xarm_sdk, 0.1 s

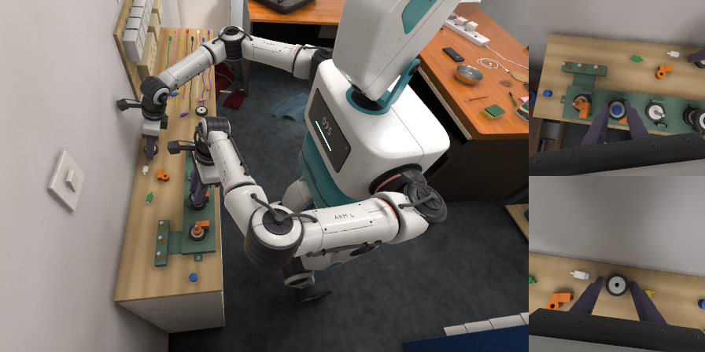R 607 -294 836, 25 -3 -97, -13 -99 0, 63. L 475 -36 899, 26 4 -96, 13 -99 0, 35. Base. Camera 460 404 1617, -23 -53 -82, -96 26 10
right.set_servo_cartesian([607.1, -293.5, 835.7, -179.9, -14.8, -7.7])
right.set_gripper_position(416)
left.set_servo_cartesian([475.3, -36.3, 899.0, -179.9, -15.3, 7.3])
left.set_gripper_position(233)
base.move(0.0, 0.0, 0.0)

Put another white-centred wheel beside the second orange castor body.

right.set_gripper_position(257)
left.set_servo_cartesian([475.3, -36.3, 899.2, -179.9, -15.2, 7.3])
